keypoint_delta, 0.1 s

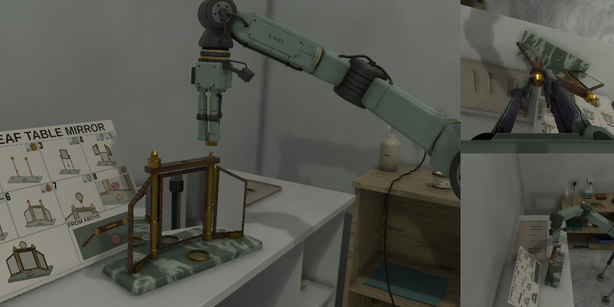R -31 161 983, 0 100 0, -35 0 -94, 25. Base. Camera 428, 1 21 98, 100 -5 0

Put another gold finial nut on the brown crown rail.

R500509500497499490503499509 B500500500
